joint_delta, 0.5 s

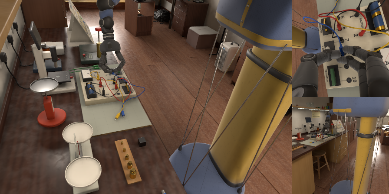R joints 70 59 -104 102 -47 8 138, 618 -284 843, -9 47 -88, 98 -11 -15, 0, tips 0 -9 159, 15 15 164, -15 0 158. Torso joints 891. Base. Camera 733 730 1431, -24 -77 -59, -97 24 9

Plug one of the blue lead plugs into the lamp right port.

R595368380615305130590500t500515491i500477483m500492494 B500500500
